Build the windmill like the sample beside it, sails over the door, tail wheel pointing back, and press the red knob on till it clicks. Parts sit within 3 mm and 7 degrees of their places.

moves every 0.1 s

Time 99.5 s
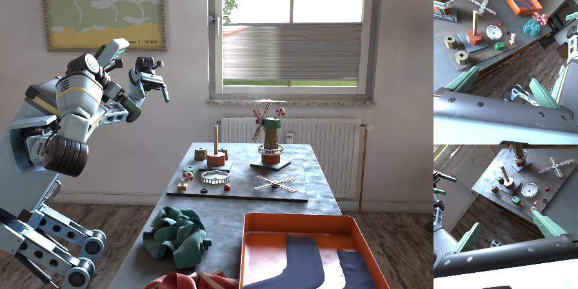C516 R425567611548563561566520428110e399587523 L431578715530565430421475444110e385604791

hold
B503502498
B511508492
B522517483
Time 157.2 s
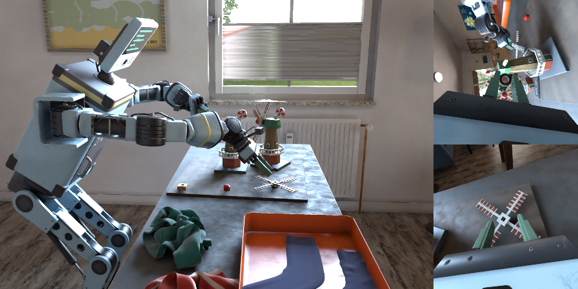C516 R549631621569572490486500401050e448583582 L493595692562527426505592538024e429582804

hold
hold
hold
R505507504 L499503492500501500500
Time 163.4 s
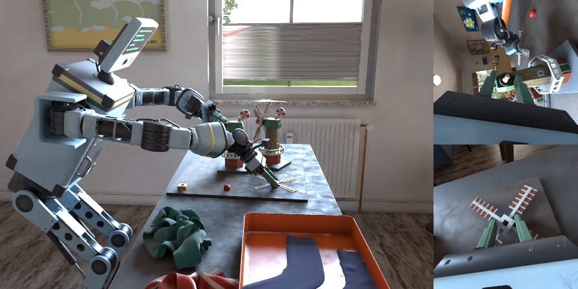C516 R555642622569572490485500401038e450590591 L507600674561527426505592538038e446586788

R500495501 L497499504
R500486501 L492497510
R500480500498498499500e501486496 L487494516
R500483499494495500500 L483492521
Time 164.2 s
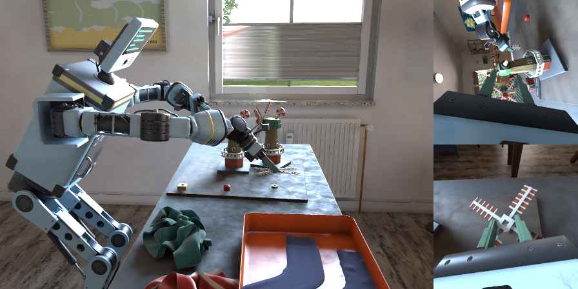C516 R554628623570571490505481402038e450581588 L492594693561527426505592538038e430582804

R493478502486486501500 L476489540e454486528
R492478503487487501500 L484493540499501501500
R491478503487487502500 L498498534499502501500
R489477504487487502500 L515506525
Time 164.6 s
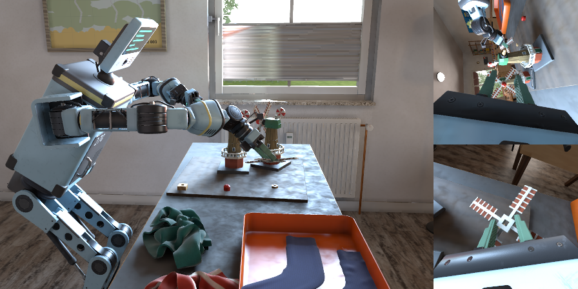C516 R550620624571570490522464409038e449574585 L487592708559527424505593537038e412577814

R488476505487487501500 L526511519500500500500
R485476505487487501500 L529512517501499500500
R481475507487487501500 L525509516501498499500
R478474508487487502500 L518505513
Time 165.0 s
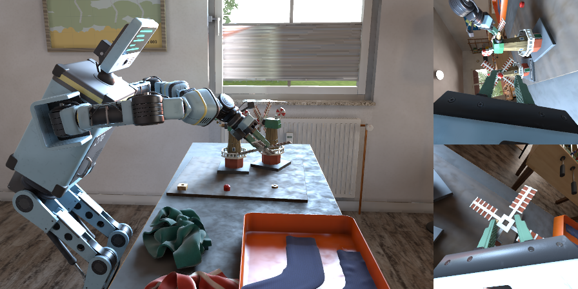C516 R544609626572568490539448424038e446566580 L499596715560527425505593537038e413577814

R475473510487487502500 L510503508
R472471511487487501500e490474492 L504500504500499500500
R469471512487487501500e489473493
R468472513487487502500
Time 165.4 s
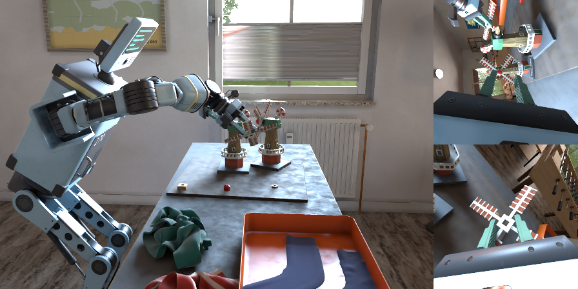C516 R530595632573567491554434448038e442556577 L501596717561527425505593537038e413577814

R470475514487487502500 L500500500
R472477514487487502500
R474480514487488502500
R476482515487488502500
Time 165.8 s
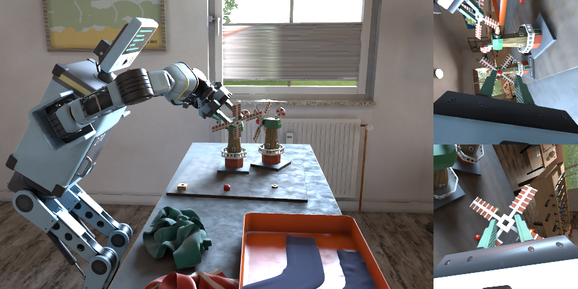C516 R518586638573568491564428474038e438547576 L501596717561527426505593537038e413577814

R478485516487487502500
R480487516487487502500
R481489516487487502500
R483491516487488502500e501495507
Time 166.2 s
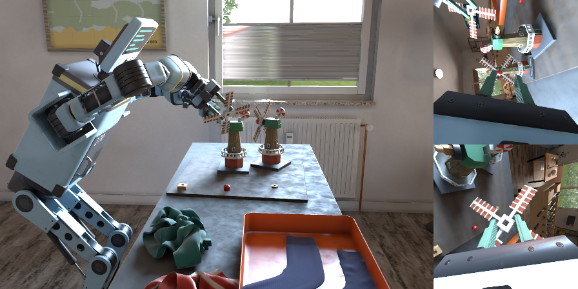C516 R510581644573568492568427498038e436541578 L501596717561527426505593537038e413577814

R484493516487488502500e502497508
R486495516486487502500e502496510
R487497517486487502500e505501510
R488498517487488502500e506502511
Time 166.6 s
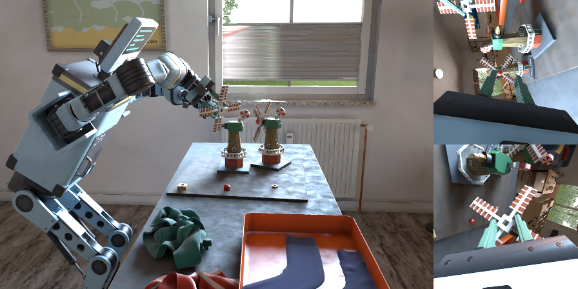C516 R503578652573568492567432529038e437541582 L501596717561527426505593537038e413577814

R490500516487488502500
R492500515486488502500
R492501515486487502500
R493503515487487502500
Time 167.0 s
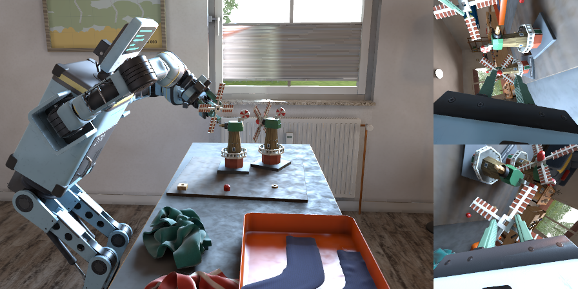C516 R499579658572569491561443555038e438539588 L501596717561527426505593537038e413577814

R494504515487487502500
R495504515486488502500
R496504515486488502500e507506514
R496505515487487502500e508509512
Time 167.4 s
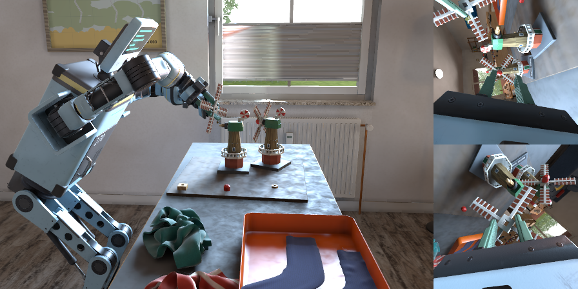C516 R497581665572569491550458576038e440539594 L501596717561527426505593537038e413577814

R497507514487487502500
R498506514487488502500
R498507514487488502500
R499508514487487502500
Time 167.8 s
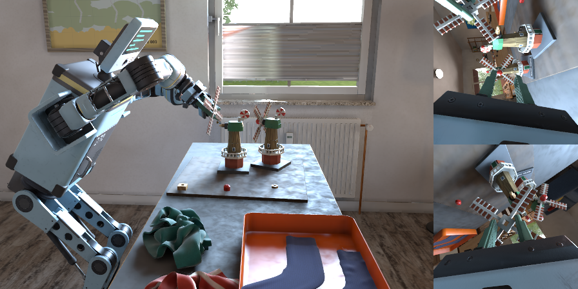C516 R496584671571569491535476590038e442540600 L501596717561527426505593537038e413577814

R499508513486487502500
R500509513487487502500
R500508512489489501500
R500506508491492501500
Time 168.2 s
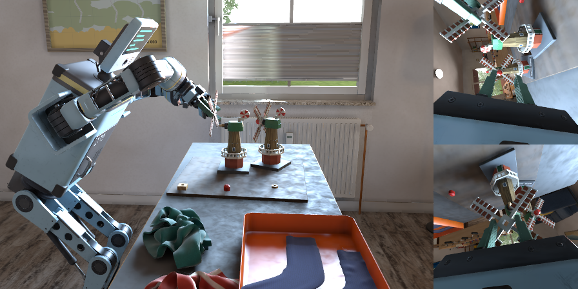C516 R496588676572569490519494598038e442540605 L501596717561527426505593537038e413577814

R500504505494494501500
R500502504496496501500
R500502502498498500500
R500501501499499500500
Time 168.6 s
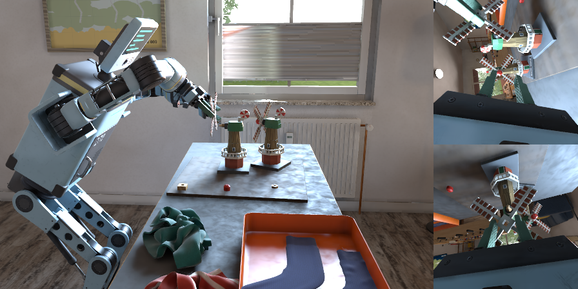C516 R496589678572569490514500599038e443540607 L501596717561527426505593537038e413577814

hold
hold
hold
hold
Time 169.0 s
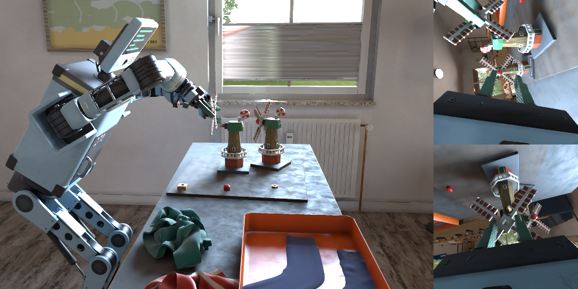C516 R496589678571569490513500599038e443540607 L501596717561527426505593537038e413577814

hold
hold
R499499500
hold
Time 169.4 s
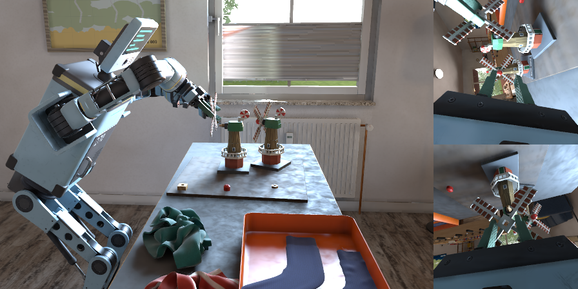C516 R495588678571569490513500599038e443540607 L501596717561527426505593537038e413577814

hold
hold
hold
R500511502500499500500
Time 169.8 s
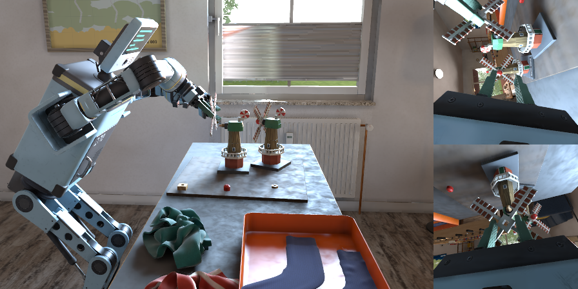C516 R495589678571569491513500599038e443540607 L501596717561527426505593537038e413577814

R501522504
R503528505500498500500
R505526504
R506516502501498500500
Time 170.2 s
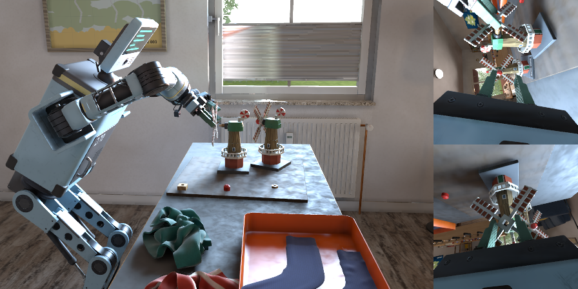C516 R497599680572569492511500599038e445545609 L501596717561527426505593537038e413577814

R505506500
R503501499500500500500
hold
hold
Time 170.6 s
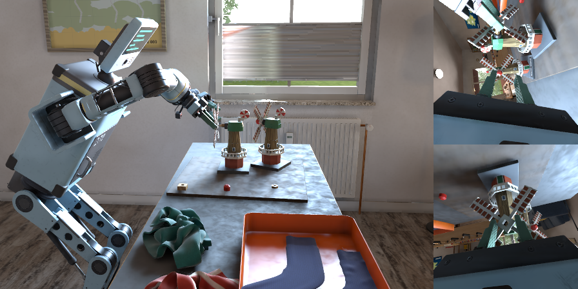C516 R498600680572569493510499599038e446546609 L501596717561527426505593537038e413577814

hold
hold
hold
hold
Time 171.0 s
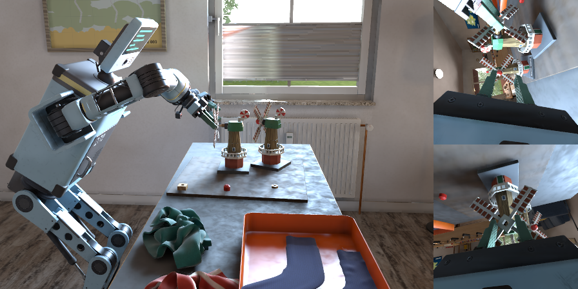C516 R498600680572569493511499599038e446546609 L501596717561527426505593537038e413577814

hold
R502501500
R504502500
R505502499
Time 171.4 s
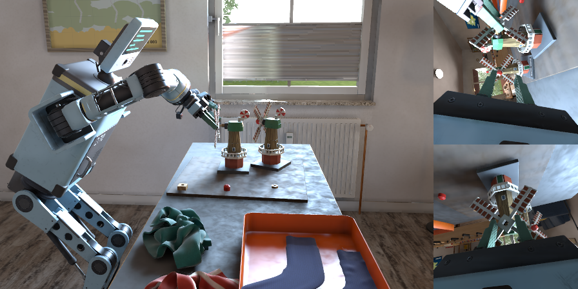C516 R499601680572569493511499599038e446547609 L501596717561527426505593537038e413577814

R506500499
R506500499
R506500499
R506500500
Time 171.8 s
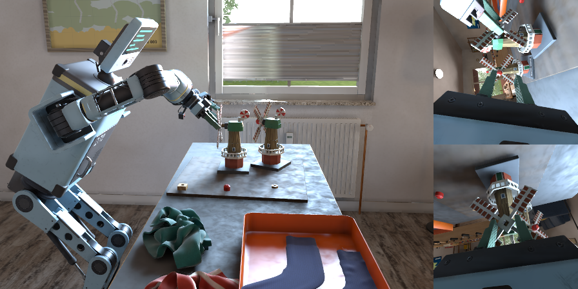C516 R502601679572569493511499599038e446547609 L501596717561527426505593537038e413577814

R506499500
R506500499
R507500499
R507500499
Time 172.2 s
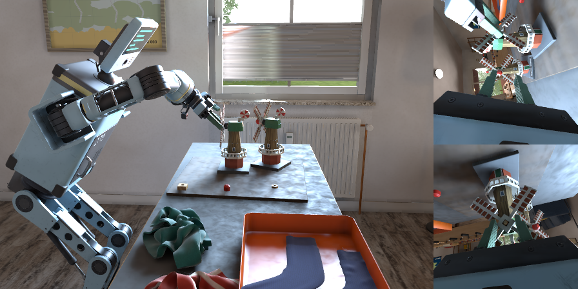C516 R504601679572569493511499599038e447548609 L501596717561527426505593537038e413577814

R505500500
R503500500
hold
hold
R500500500500500500511
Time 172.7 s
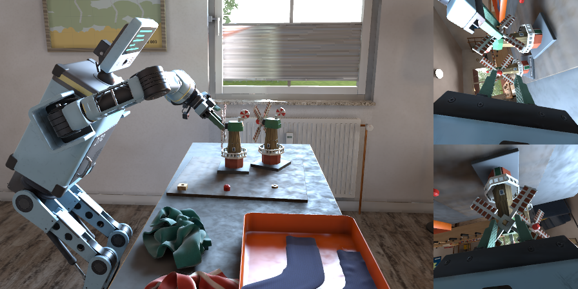C516 R506601679572570493511499599038e447548609 L501596717561527426505593537038e413577814

hold
hold
hold
R497496500
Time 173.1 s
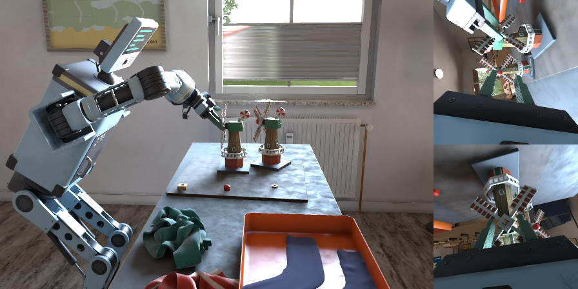C516 R506601679572570493511499599049e447548609 L501596717561527426505593537038e413577814

R490490501
R483484502
R479479502
R480481502501502500497
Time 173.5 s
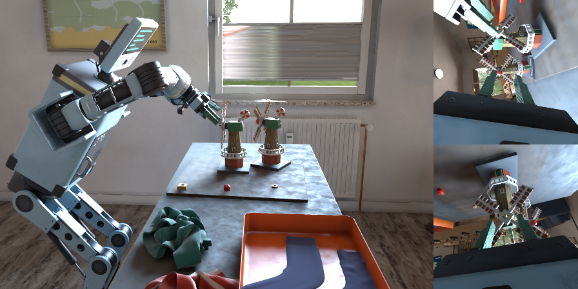C516 R499595680572569493510499599049e445544608 L501596717561527426505593537038e413577814

R485486501503504501500
R489492499506506504500
R491493496509510505500
R492495492511512506500
